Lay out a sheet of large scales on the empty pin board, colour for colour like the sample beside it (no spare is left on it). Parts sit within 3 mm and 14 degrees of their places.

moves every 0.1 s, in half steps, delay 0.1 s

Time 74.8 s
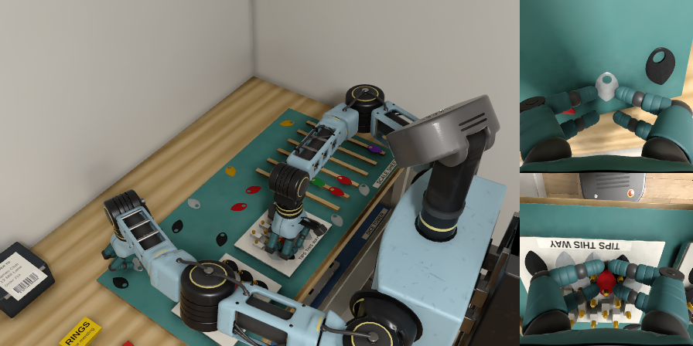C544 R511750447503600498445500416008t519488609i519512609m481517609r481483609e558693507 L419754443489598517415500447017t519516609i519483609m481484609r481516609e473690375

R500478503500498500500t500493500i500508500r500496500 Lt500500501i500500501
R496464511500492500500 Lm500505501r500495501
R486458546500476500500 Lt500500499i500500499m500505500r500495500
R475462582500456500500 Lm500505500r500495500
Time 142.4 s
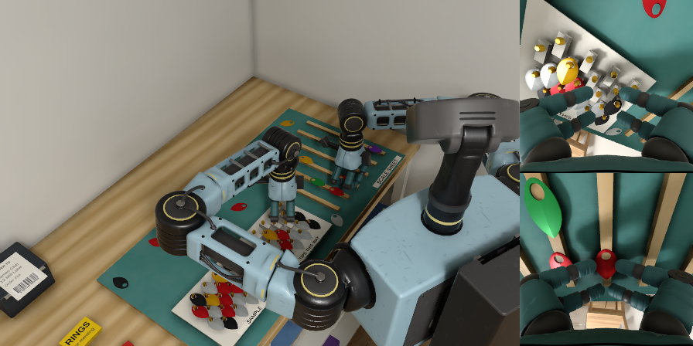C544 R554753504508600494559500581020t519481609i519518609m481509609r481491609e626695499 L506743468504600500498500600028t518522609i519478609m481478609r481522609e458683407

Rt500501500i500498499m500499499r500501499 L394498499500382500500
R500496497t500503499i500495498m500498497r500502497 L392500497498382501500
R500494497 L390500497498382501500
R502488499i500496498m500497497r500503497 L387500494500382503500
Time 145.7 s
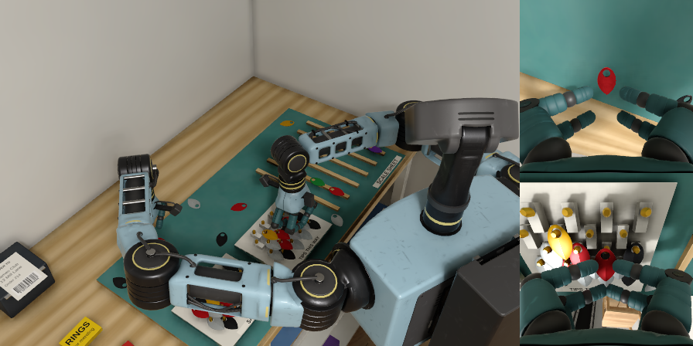C544 R515746461508599494558500582015t519484608i519515608m481506608r481494608e584692488 L426748456497600501480500402028t518522609i519478609m481478609r481522609e450685383

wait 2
R503502500504500505500 L502514499500498500500t500499499i500502499m500502499r500498499
R503506503506500510500 L502528499500494500500t500497499i500505498m500504498r500496498
R503512503 L502536499t500499500i500501500m500501500r500499500
R504516502 L502532499t500498500i500503499m500503499r500497499
R503516500 L502526499t500500501i500499501m500499501r500501501
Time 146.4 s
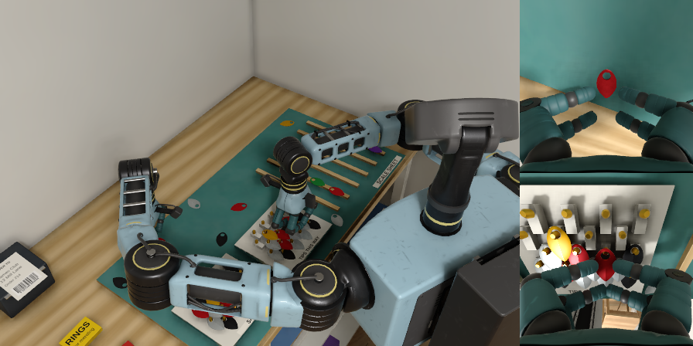C544 R515747461505600496558500582015t519484608i519515608m481506608r481494608e585692489 L426752456497600501483500402023t518520608i519480608m481481608r481519608e450686383

R502514499501500502500 L502518499
R502510499 Li500499501
hold
hold
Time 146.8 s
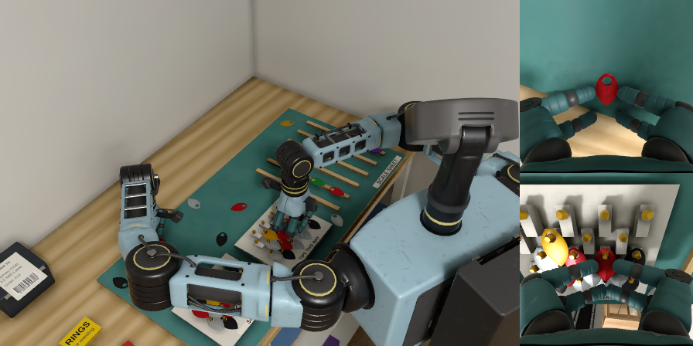C544 R515749461504600497558500582015t519484608i519515608m481506608r481494608e585693489 L426755456497600501483500401024t518520609i519480609m481480609r481520609e450688383

R503500500
hold
Lt500501501
Rt500502499 Lt500496501i500504501m500505501r500495501
Rt500500499i500499499m500501499r500498499
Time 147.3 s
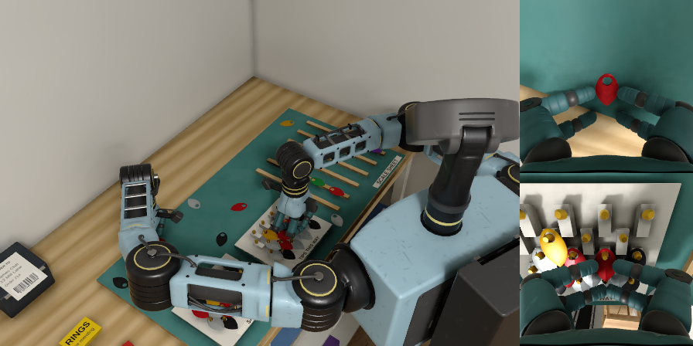C544 R515749461503600497558500582015t519484608i519515608m481506608r481494608e585693489 L426755456497600501483500401024t518520609i519480609m481480609r481520609e450688384

R502496499t500497500i500504500m500509501r500490501 Lt500495500i500505500m500505500r500495500
Rt500495501i500507501m500515501r500485501 Lt500495500i500505500m500505500r500495500
R503492500500498500500t500495501i500508501m500514501 Lt500495500i500505500m500505500r500495500
R506482500500490500500i500505501 Lt500499500i500501500m500505500r500495500
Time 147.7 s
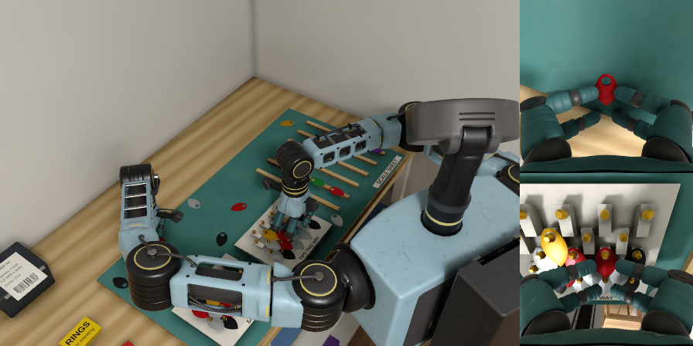C544 R515749461503600497558500582022t519480609i519519609m481515609r481484609e585693489 L426755456497600501483500401016t518516609i519484609m481486609r481514609e450688384

R508472501500478500500r500496500 Lm500505500r500495500
R515470503501448502500 Lt500500499i500500499m500505500r500495500
R524476503501418502500 Lm500505500r500495500
R534486503503396503500 Lm500505500r500495500
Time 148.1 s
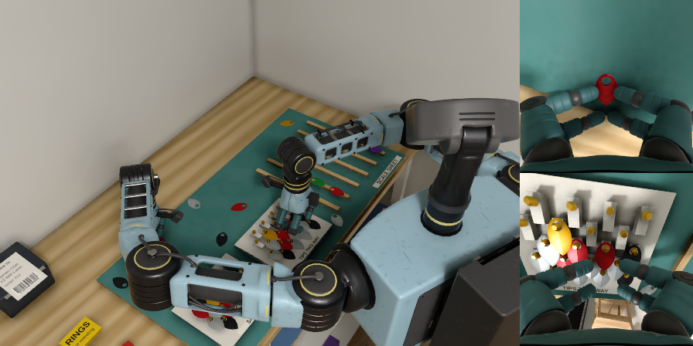C544 R517745462503600498538500592028t519478609i519522609m481522609r481478609e587691490 L426755456497600501483500401016t518516609i519483609m481492609r481508609e450688384

R539494503501384504500e534492518 Lt500498499i500503499m500501498r500499498
R544496502500380503500 L502500499t500497499i500505498m500502497r500498497
R547498502500378503500 L502498499e501496502
R548498504498378501500 L502492499m500503498r500497498
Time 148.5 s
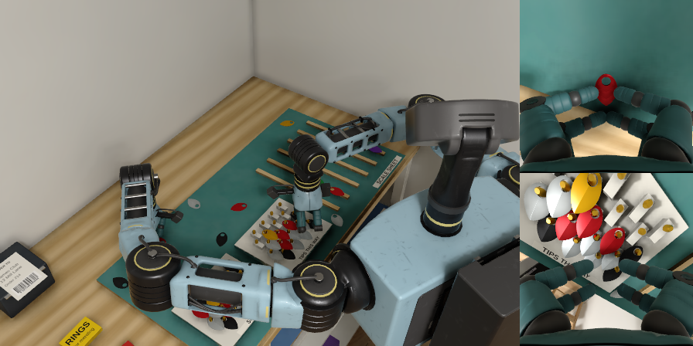C544 R522744462502600501484500599028t519478609i519522609m481522609r481478609e591690492 L426755456497600501483500401016t518516609i519483609m481493608r481507608e450688383

R552498506497378503500 L503482497500502503500
R556500507497378503500 L507466499500508503500
R559498508497376503500 L516450500500518500500
R562500511497378503500 L534440503500546500500
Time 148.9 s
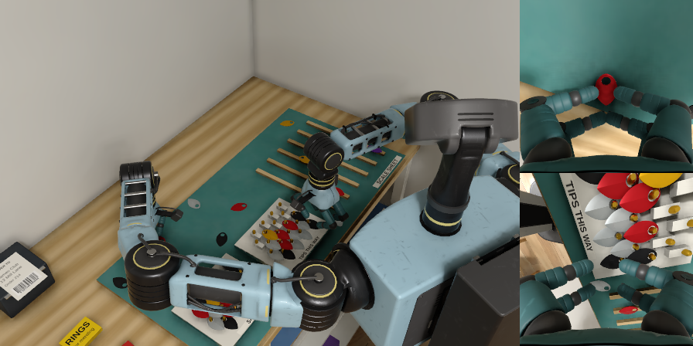C544 R530744464500600500426500568028t519478609i519522609m481522609r481478609e598691496 L426752456496600501481500402016t518516609i519484609m481494608r481506608e450686383

R561500513497380500500e560500515 L554438504500574500500
R557502515497390500500 L570454506500598500500
R550506515497402500500 L580470505500610500500
R540512513497422500500 L585486501500616500500
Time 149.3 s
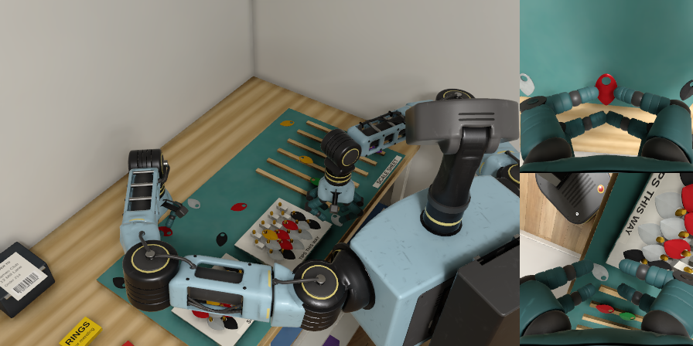C544 R540744466499600498400499504028t519478609i519522609m481522609r481478609e610691499 L436743457497600503439500421016t518516609i519484609m481494608r481506608e450684380

R532516510499440498500 L588494499500618500500
R521518506499462498500 L590496497499618498500
R513516502 L593498495499618498500e500494497
L593498492499618498500
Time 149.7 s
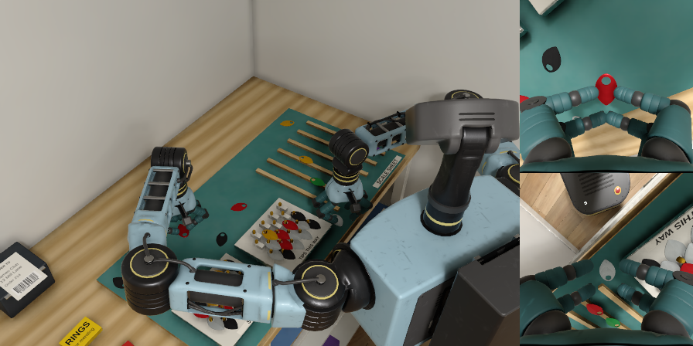C544 R543747467500600497402500478028t519478609i519522609m481522609r481478609e613692499 L448743458499600504406500466016t518516609i519484609m481494608r481506608e450684379

R503506500 L593500489500618500500
L593498486500618500500
L591498483500618500500
R502500499 L590498479499618498500
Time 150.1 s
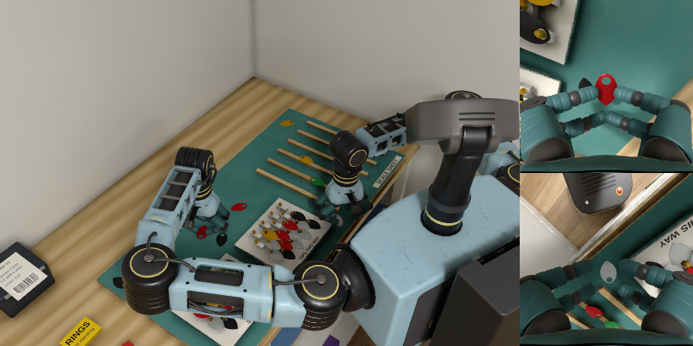C544 R544748468501600497403500477028t519478609i519522609m481522609r481478609e614693499 L464743456501600504407499537016t518516609i519484609m481494608r481506608e450684379

L588498477499618498500
L586500474499618498500e502498512
L584500473500618500500e502496512
L582500472500618500500e503494516
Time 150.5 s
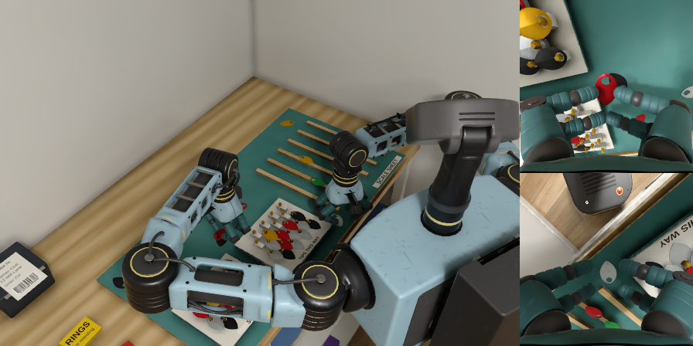C544 R543748468501600497403500477028t519478609i519522609m481522609r481478609e614693499 L476743453503600502441500581016t518516609i519484609m481494608r481506608e450684380

L579498472500618500500e502496514
L575498471499616498500e503500519
L569500470499612498500e504500520
L562500474499602498500e503498519
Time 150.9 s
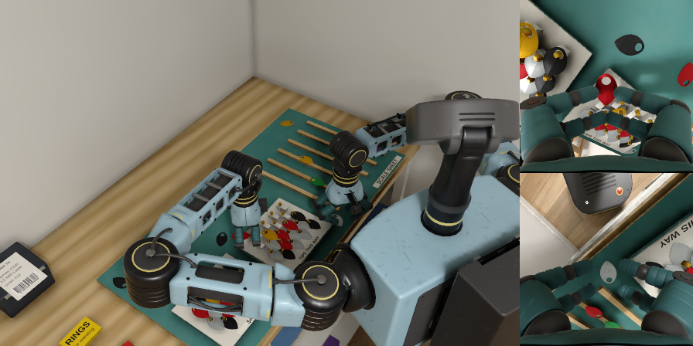C544 R544748468501600497403500477028t519478609i519522609m481522609r481478609e614693499 L488743449503600500501500600016t518516609i519484609m481494608r481506608e450683382

L553502476499592498500
L543504482500574500500
L532508486500558500500
L521510490500538500500
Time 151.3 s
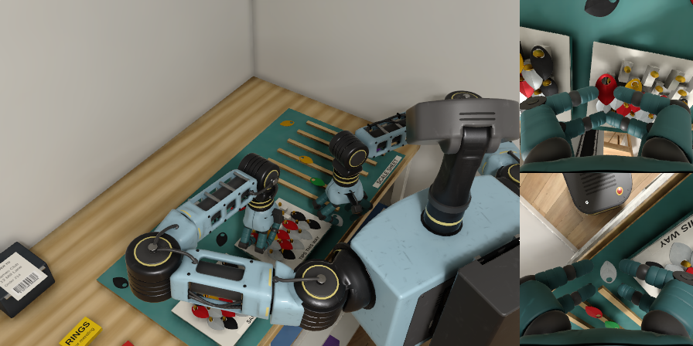C544 R544748468501600497403500477028t519478609i519522609m481522609r481478609e614693499 L496743446503600498548500588016t518516609i519484609m481494608r481506608e450683384

L510510494
L505508496
L503506497
hold
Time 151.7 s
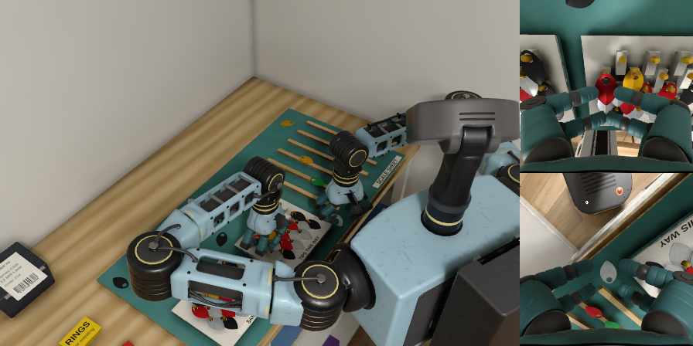C544 R544748468501600497403500477028t519478609i519522609m481522609r481478609e614693499 L498745445502600498559500581016t518516609i519484609m481494608r481506608e451684386

hold
hold
R502516499500486500500t500501500i500499500m500499500r500501500 L500502500
R499532498500476500500t500502499i500497498m500497498r500503498 L500506500
R499540498500476500500t500503500i500497500m500497500r500503500 L500512500
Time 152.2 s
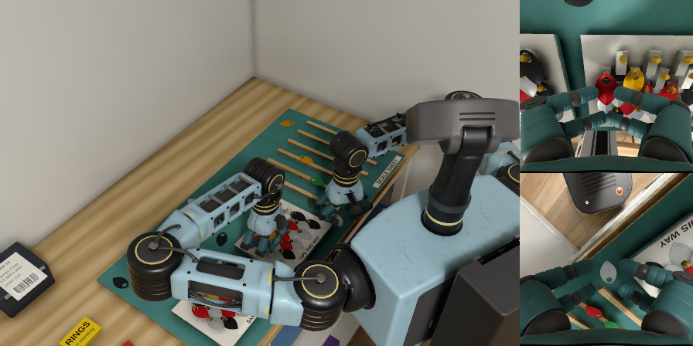C544 R544748468501600497403500476027t519478609i519522609m481522609r481478609e614693499 L498745445502600498559500581016t518516609i519484609m481494608r481506608e451684386

R500536500t500501500i500497499m500497499r500503499 L502516499
R502526499i500500501m500501501r500500501 L502516499
R502518499t500500501i500500501m500500501r500500501 L502514499
R502510499 L502510499
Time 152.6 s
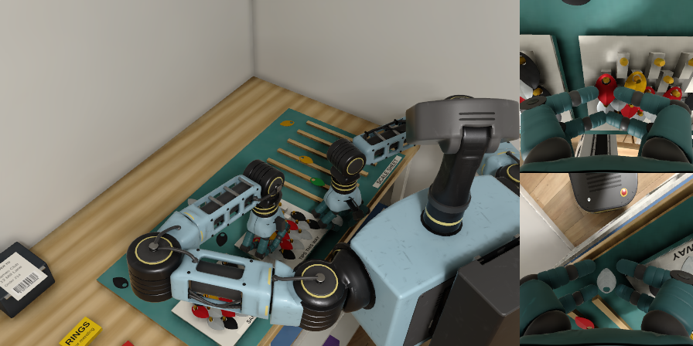C544 R543754468501600496406500466023t519480609i519519609m481519608r481481609e613696499 L497748445503600498558500581016t518516609i519484609m481494608r481506608e451685386

Rt500501500
hold
hold
hold
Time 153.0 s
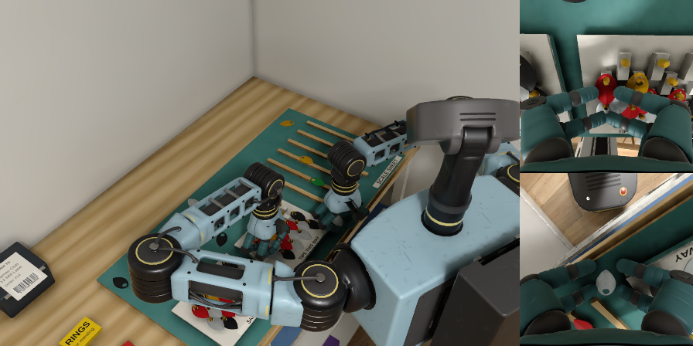C544 R543755468500600497406499466022t519481609i519519609m481519608r481481609e613696499 L497749445502600498558500581016t518516609i519483609m481494608r481506608e451685386

Rm500500502
hold
hold
L500500500
hold
Rm500501503
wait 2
Rt500505500i500495499m500495500r500505500 L502498499t500498499i500503498m500501499r500499499
L502496499t500500501i500500501m500499500r500499500
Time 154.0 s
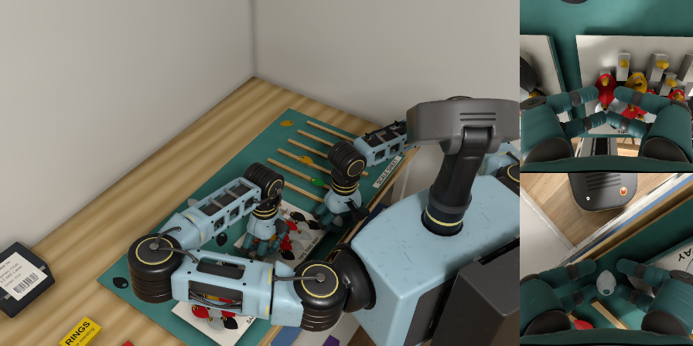C544 R543755468501600497406499466022t519481609i519519610m481518609r481481609e613696499 L497749445502600498558500581016t518516609i519483609m481494608r481506608e451685386

Rt500505500i500495500m500495500 Lt500502500i500498500m500498500r500502500
Rt500505500i500495500m500500501r500500501 L502492499t500505500i500495500m500496500r500505500
R504504499t500505500i500495500m500500499 L500480500500502500500t500508499i500492500m500487500r500514500
Rt500505500i500495500m500500499 L493468501500510500500t500504500i500496500m500487501r500514501
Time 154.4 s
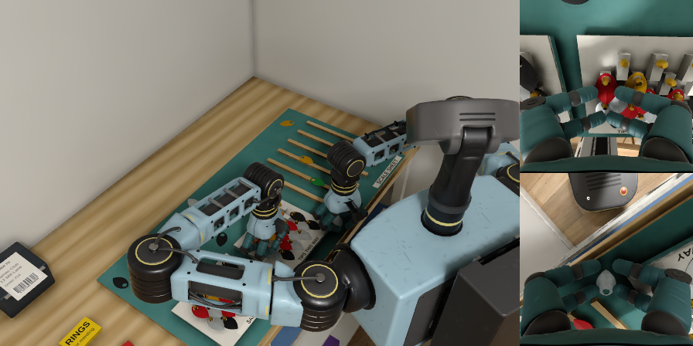C544 R543755468501600497406500466011t519487609i519514609m481516609r481483609e613696499 L497749445502600498558500581019t518518610i519482610m481492608r481508608e451685386

Rt500505500i500495500 L471464506500534500500
Rt500505500i500495500 L448470513500560500500
Rt500505500i500495500m500500501r500499500 L429480518500582500500
Rt500500499i500500499m500499500r500501500 L416490522500594500500e499494483
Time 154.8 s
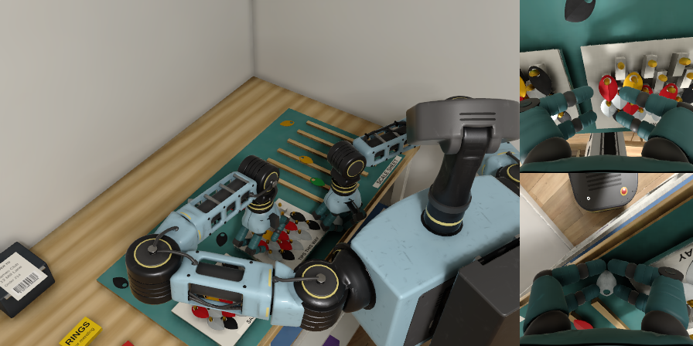C544 R543755468501600497406500465000t519493609i519509609m481517609r481484609e613696499 L494744446502600498569500572028t518522609i519478610m481479609r481521609e450684384

Rt500500499i500499498m500498499r500502499 L413494524500596500500m500499500e498498486
R504498499 L414498523500594500500e498502488
R504492499t500502499i500496498m500496499r500504499 L422504522500586500500e499506496
R502482499i500496498m500495498r500505498 L433510520501576502500e500504500
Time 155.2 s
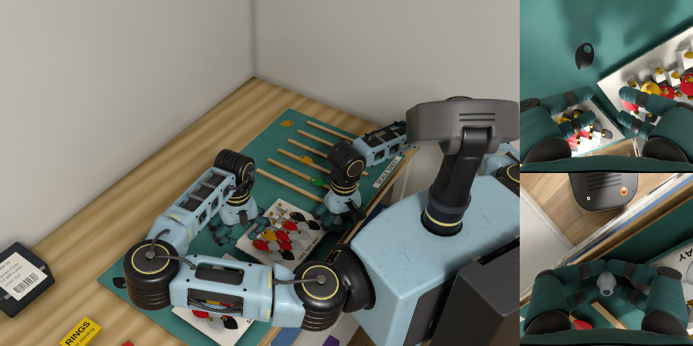C544 R543755468501600497406500465000t519494609i519508608m481516608r481484608e613697499 L480743450502600497595500530028t518522610i519478610m481478609r481522609e450684381

R499466498500498500500t500502499r500505498 L449520517501560502500
R490452498500492500500i500499500m500497499r500503499 L464526513501542502500
R465440499500478500500e463470497 L480524507501526502500
R438438498500462500500t500501499i500499499e434466490 L491520502
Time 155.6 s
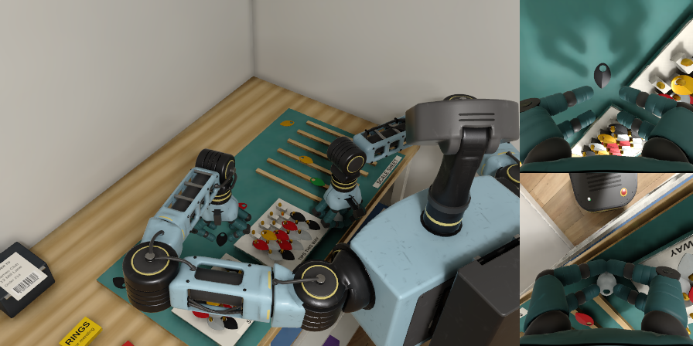C544 R543751468501600497406500465000t519494608i519507608m481516609r481484609e613695499 L470745452500600496600499494028t518522610i519478610m481478609r481522609e450685381

R409452498500446500500e408470481
R394472499500436500500 L500508497
R392488500500436500500 L502502499
R401498501501442502500
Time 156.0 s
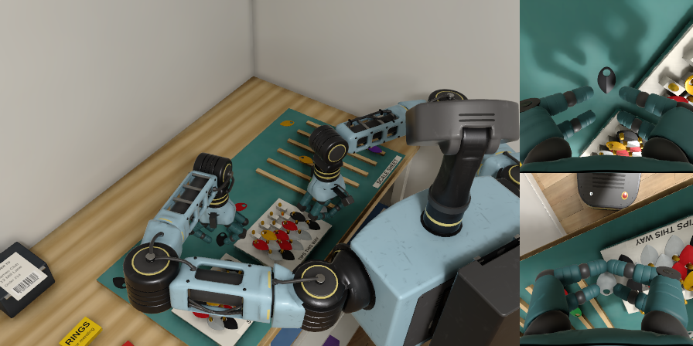C544 R531743468503600497418500443000t519494608i519507608m481516609r481484609e601690496 L469748453500600497599500488028t518522610i519478610m481478609r481522609e450686381

R419504501500452503500
R439508499500462503500
R463512500500476503500
R482512500
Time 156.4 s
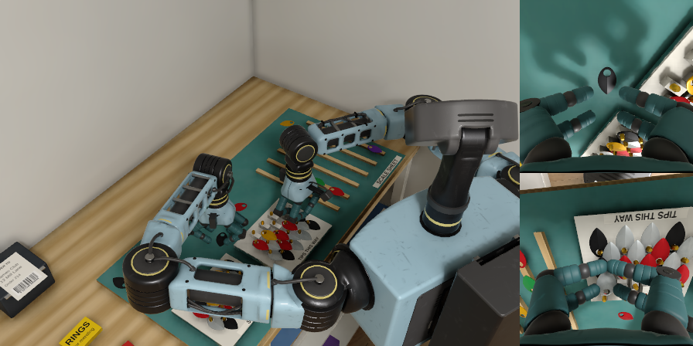C544 R516743467504600497437500422000t519494608i519507608m481516609r481484609e588690491 L469748453500600497599500488028t518522610i519478610m481478609r481522609e450686381

R496510501
hold
R503504500501500502500
hold
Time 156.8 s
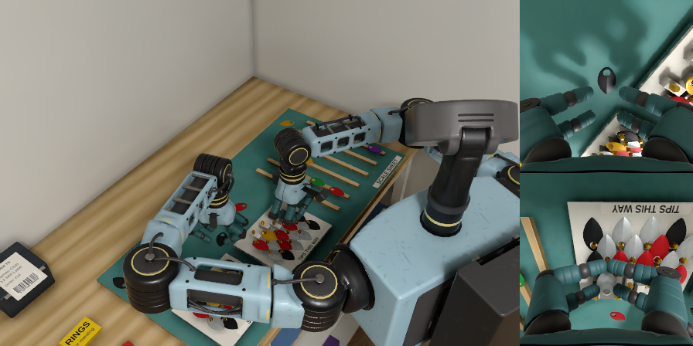C544 R514745468503600497442500419000t519494608i519507608m481516609r481484609e586691490 L469748453500600497599500488028t518522610i519478610m481478609r481522609e450686381

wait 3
R503500497i500499499
hold
hold
R502500499
L502502499t500499499i500501499m500501499r500499499
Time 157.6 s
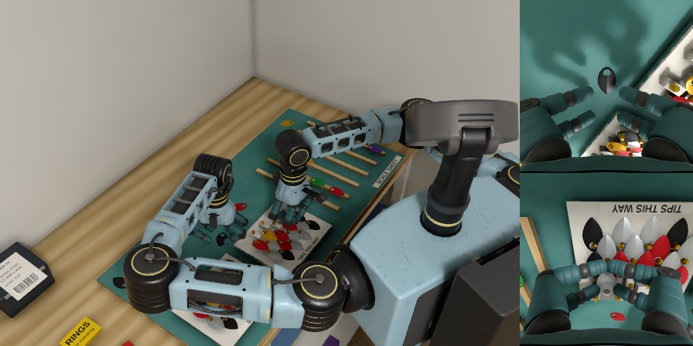C544 R514746467503600498442500419000t519494608i519507608m481516609r481484609e586691490 L469748453500600497599500488028t518522610i519478610m481478609r481522609e450686381

R500502500 L504516499500498500500t500497498i500504498m500504498r500496498
R499504498 L504530499t500499500i500501500m500501500r500499500
R499506498 L504536499t500498499i500503499m500503499r500497499
L503532500500498500500t500500501i500500501m500500501r500501501
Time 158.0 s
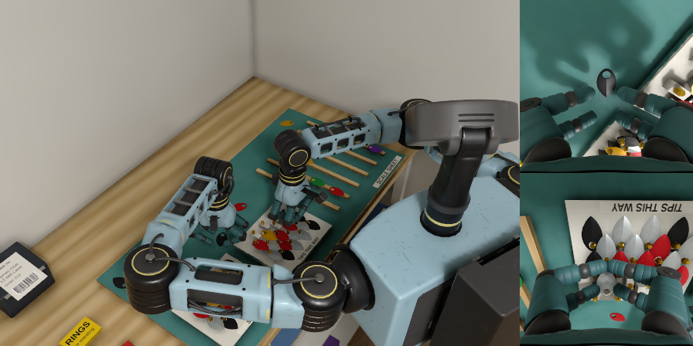C544 R513746467503600498442500419000t519494608i519507608m481516609r481484609e586692490 L469751453500600497599500489024t518520609i519480609m481480608r481520608e450686381

R502508499 L502524499
R503512500i500498499 L503518497r500501501
R504514499
R503512500
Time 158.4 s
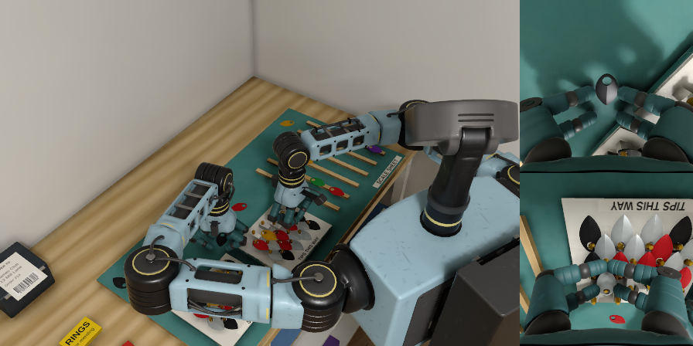C544 R513748467503600498442500419000t519494608i519507608m481516609r481484609e585692489 L469755453500600497599500490024t518520609i519480609m481480609r481520609e450688382

R503508500 Lt500501500
hold
hold
hold
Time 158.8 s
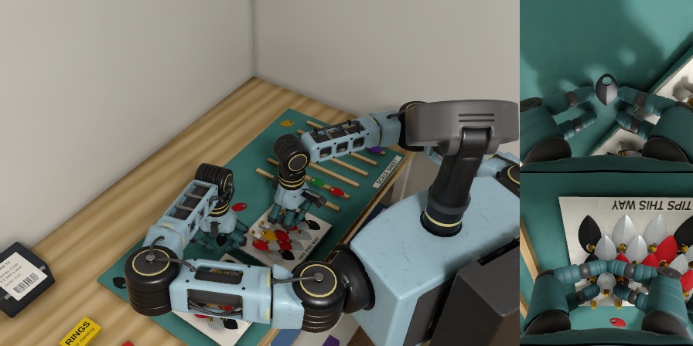C544 R513749467503600498442500419000t519494608i519507608m481516609r481484609e585693489 L469755453500600497600500490024t518520609i519480608m481480609r481520609e450688381

hold
R502498499t500499500i500500499m500498498 Lt500496501i500504501m500505500r500495500
R502496499t500493501i500506501m500501499r500499499
Rt500487501i500512501m500504500r500495500 Lt500495501m500505500r500495500
R503492500t500486501i500514501m500505500r500494500 L502504499498500501500t500495500i500505500m500505500r500495500
R508482503t500490500m500505500 Lt500495500i500505500m500505500r500495500
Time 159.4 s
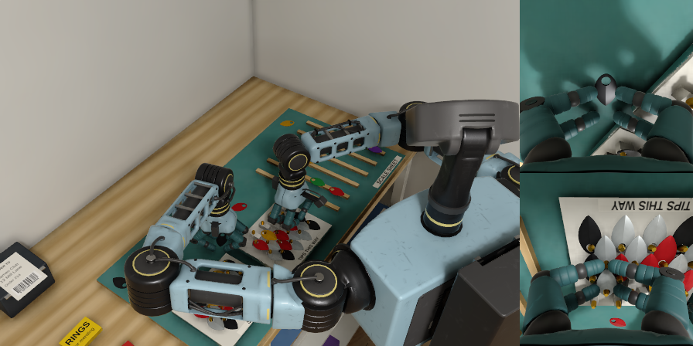C544 R513749467503600498442500419007t519488609i519512609m481517609r481483609e585693489 L469755453500600497599500490018t518517609i519483609m481484609r481516609e450688381

R518472511m500503500 Lt500499500i500501500m500505500r500495500
R543470529499500498500 Lm500505500r500495500
R567474548497500497500e564482532 Lt500500499i500500499m500505500r500495500
R590484563496502495500 Lm500505500r500495500
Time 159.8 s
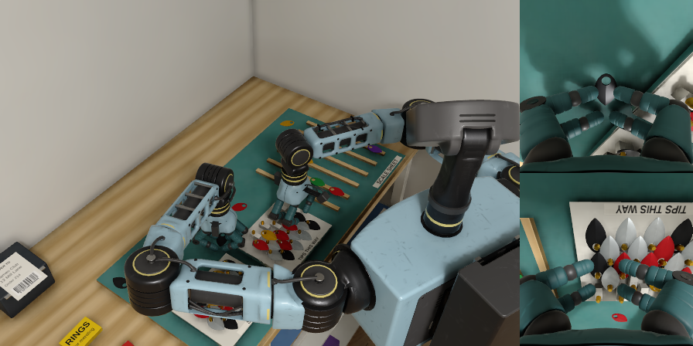C544 R515746469503600498442500419027t519478609i519522609m481522609r481478609e588692491 L469755453500600497599500490016t518516609i519483609m481490609r481511609e450688382

R602492571 Lm500505500r500495500
R606496572498502494500 L502502499t500499500i500502500m500501499r500499499
R603498572498500494500 L502498499t500497499i500504499m500502497r500498497
R595500566498500494500 L502492499
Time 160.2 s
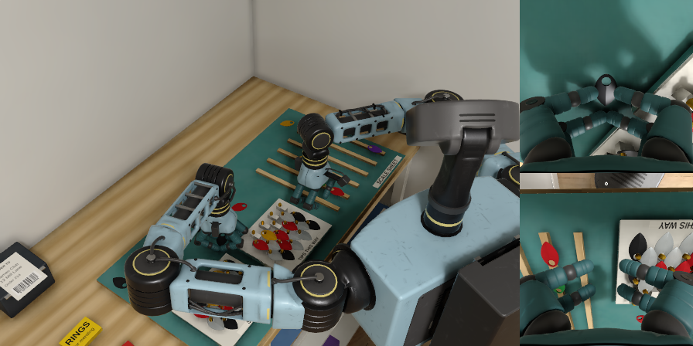C544 R530744479504600496441499419028t519478609i519522609m481522609r481478609e602690497 L469755453500600497599500490017t518516608i519483608m481494610r481507610e450688381

R583502558496500495500 L502484499i500505498m500503497r500497497
R567504545 L506464498500496500500
R554508533499500496500 L516446497500484500500
R535510520 L542434493500456500500
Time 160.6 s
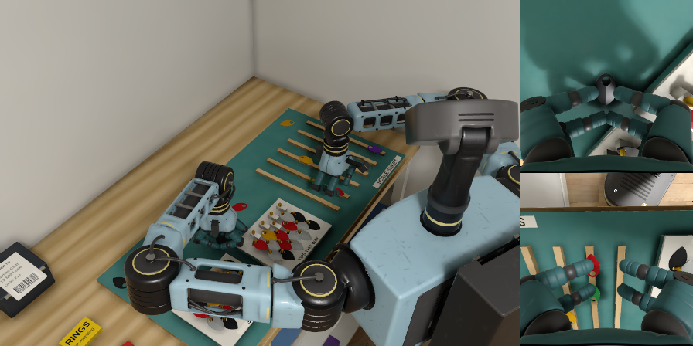C544 R543744490506600494441499419028t519478609i519522609m481522609r481478609e616691499 L469753453500600497600500490016t518516609i519483609m481494608r481507608e450687381

R519510510 L569436491500426500500
R508508503 L590452492500402500500e505478525
R503506500 L600474491500390500500e507482533
L597490494499392498500
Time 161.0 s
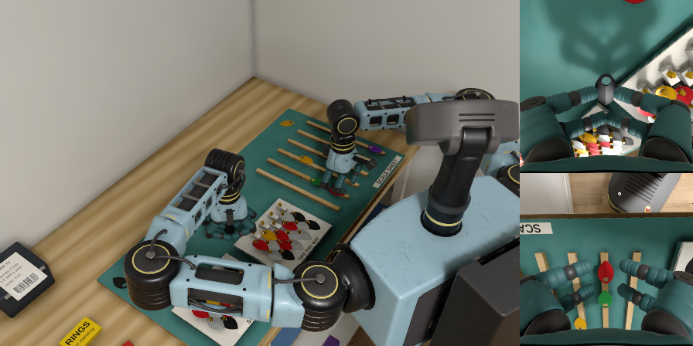C544 R547745492508600495441500419028t519478609i519522609m481522609r481478609e619692500 L478744452501600497598500522016t518516609i519483609m481494608r481507608e450685382

R502502499 L587500494499400498500
L571504497499418498500
L556508497499436498500
L534510497500460500500
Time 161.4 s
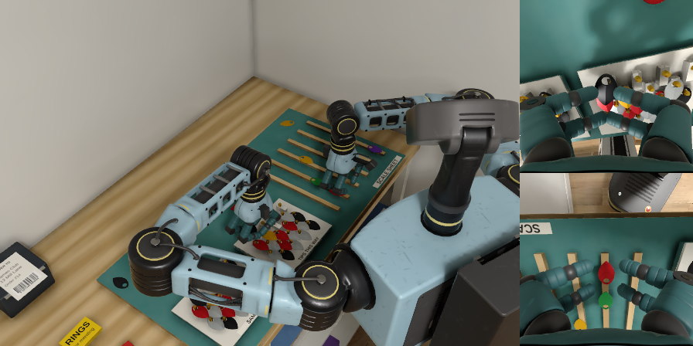C544 R547746492508600495441500419028t519478609i519522609m481522609r481478609e619692500 L492743452502600498572500570016t518516609i519483609m481494608r481507608e451683388

L519512497
hold
L504506499
hold
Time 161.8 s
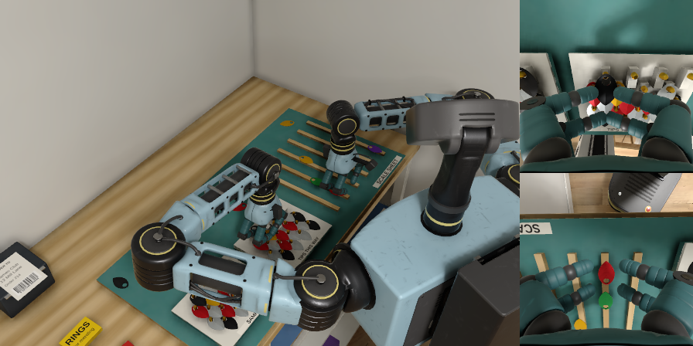C544 R547746492508600495441500419028t519478609i519522609m481522609r481478609e619692500 L496745452502600498558500581016t518516609i519483609m481494608r481507608e452683390

hold
hold
R502514499i500499500r500501500 L499502498
R502528499t500502498i500496498m500497498r500504498 L496504498
